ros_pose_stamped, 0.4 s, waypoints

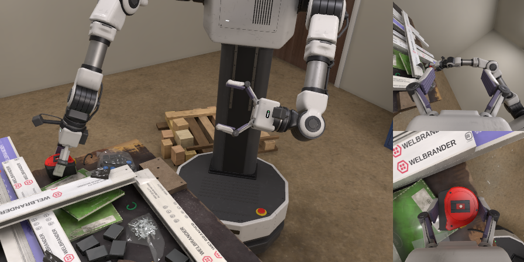R 691 -481 27, 23 -34 -91, -90 -44 -6, 76. L 699 -23 294, 10 -98 19, -61 10 78, 96. Camera 1584 48 762, -84 -12 -53, -17 98 5
right_pose: {position: {x: 0.6910, y: -0.4814, z: 0.0266}, orientation: {x: 0.825, y: -0.524, z: 0.193, w: 0.084}}
right_gripper: {position: 0.0764}
left_pose: {position: {x: 0.6992, y: -0.0232, z: 0.2935}, orientation: {x: 0.611, y: -0.171, z: 0.280, w: 0.720}}
left_gripper: {position: 0.0960}

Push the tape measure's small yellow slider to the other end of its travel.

right_pose: {position: {x: 0.6911, y: -0.4811, z: 0.0270}, orientation: {x: 0.825, y: -0.524, z: 0.193, w: 0.084}}
right_gripper: {position: 0.0668}
left_pose: {position: {x: 0.6977, y: -0.0226, z: 0.2944}, orientation: {x: 0.611, y: -0.171, z: 0.280, w: 0.720}}
